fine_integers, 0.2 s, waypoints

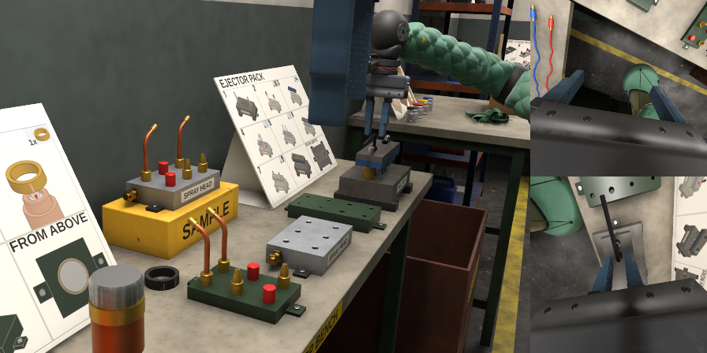R 543 -377 166, 1 7 -100, 98 -18 0, 20. L 515 452 351, 0 0 -100, 0 -100 0, 110. Camera 465 835 403, 24 -93 -28, -96 -27 4
54310,-37709,16584,-23730,-19847,-901,2043,51487,45160,35144,-31403,2,30,11000

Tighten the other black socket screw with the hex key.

54027,-37098,19284,-23810,-19912,-712,2043,51483,45165,35140,-31393,6,32,11000
